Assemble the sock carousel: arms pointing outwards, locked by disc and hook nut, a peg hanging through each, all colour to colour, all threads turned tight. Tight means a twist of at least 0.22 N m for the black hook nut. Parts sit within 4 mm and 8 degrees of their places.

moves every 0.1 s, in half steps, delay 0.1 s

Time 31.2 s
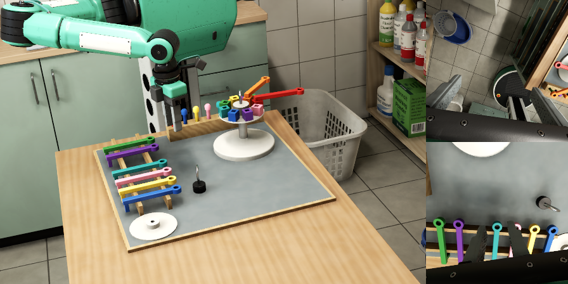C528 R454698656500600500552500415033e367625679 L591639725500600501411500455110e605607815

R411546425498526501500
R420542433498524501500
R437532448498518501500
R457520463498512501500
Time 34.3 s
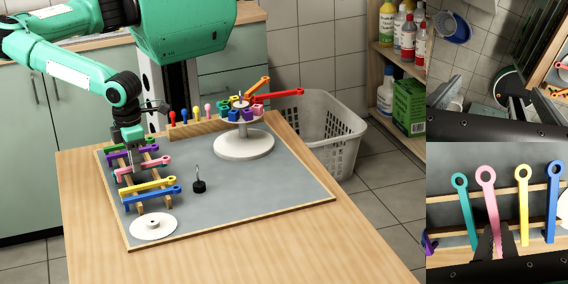C528 R433711637500600500541500409013e355634683 L591639725500600501411500455110e605607815

R560462526498398501500e539482484
R564466528500388500500e545484482
R562466530500388500500
R562464530500388500500
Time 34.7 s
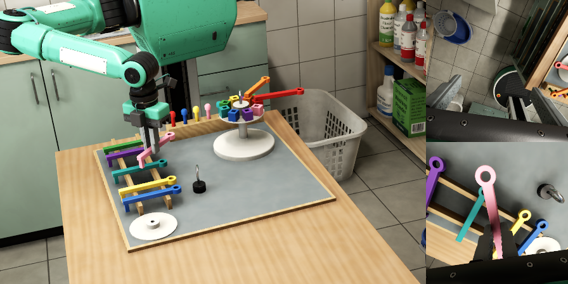C528 R444703642500600500590500457013e361630680 L591639725500600501411500455110e605607815

R562466530500388500500
R562466530500386500500e549490484
R562468530498388501500e550488485
R563466531498386501500e553490486
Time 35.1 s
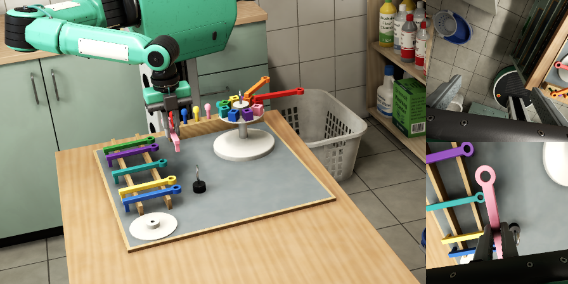C528 R458696648500600500593500538013e370628677 L591639725500600501410500455110e605607815

R563466531500386500500e554490487
R562466530500388500500
R561466528500388500500
R559468529500388500500
